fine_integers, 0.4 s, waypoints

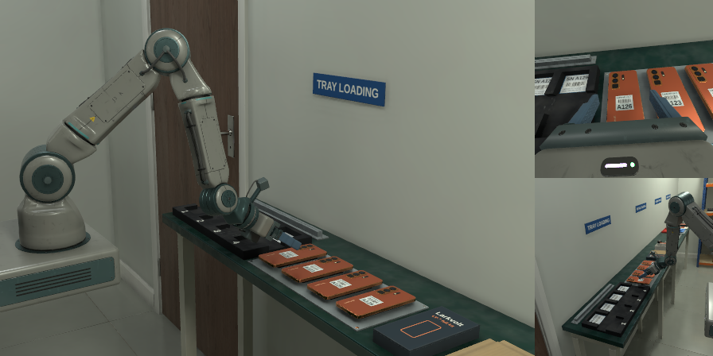R 567 -206 69, 82 -3 -58, -4 -100 0, 92. Base. Camera -320 -1430 618, 55 80 -25, 83 -56 0
56692,-20568,6904,27750,-545,14389,9155,0,0,0

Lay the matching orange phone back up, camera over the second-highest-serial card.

58590,-20473,3120,27726,-543,14406,9155,13,0,5
